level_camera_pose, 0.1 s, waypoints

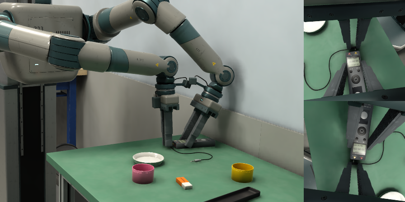R 71 447 1452, 8 99 -8, 30 -10 -95, 16. L 136 447 1468, -44 89 -14, -32 0 95, 39. Base. Camera 465, 1 21 98, 100 -4 0
R518612613508599492530490405016 L534612617456589486468500595039 B500500500

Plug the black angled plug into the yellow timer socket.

R519612613509599492530490405010 L533612616456589485468500595029 B499500500
